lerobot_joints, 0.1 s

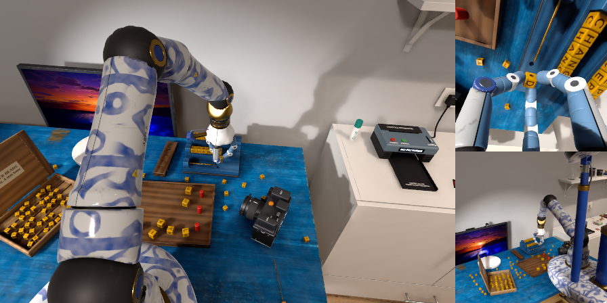R joints -4 52 -25 87 29 43 -22, 596 -114 83, 8 -1 -100, 98 -17 8, 18, tips 0 -17 146, 15 9 146, -14 8 147. Torso joints 589. Base. Camera -78 -167 731, 73 3 -68, 7 -100 3
{"j1.pos": -4.4, "j2.pos": 51.9, "j3.pos": -24.8, "j4.pos": 87.1, "j5.pos": 29.4, "j6.pos": 42.7, "j7.pos": -22.5, "grip.pos": 13, "thumb_x.pos": 0.0, "thumb_y.pos": -17.4, "thumb_z.pos": 146.1, "index_x.pos": 15.4, "index_y.pos": 8.5, "index_z.pos": 145.9, "middle_x.pos": -14.1, "middle_y.pos": 8.0, "middle_z.pos": 146.6, "t1.pos": 588.5, "forward.pos": 0.0, "left.pos": 0.0, "turn_left.pos": 0.0}

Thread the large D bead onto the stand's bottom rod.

{"j1.pos": -4.9, "j2.pos": 54.6, "j3.pos": -24.4, "j4.pos": 86.7, "j5.pos": 30.1, "j6.pos": 40.3, "j7.pos": -20.7, "grip.pos": 2, "thumb_x.pos": 0.0, "thumb_y.pos": -14.6, "thumb_z.pos": 145.3, "index_x.pos": 10.9, "index_y.pos": 6.2, "index_z.pos": 144.3, "middle_x.pos": -10.0, "middle_y.pos": 6.0, "middle_z.pos": 144.7, "t1.pos": 588.5, "forward.pos": -0.1, "left.pos": 0.0, "turn_left.pos": 0.0}
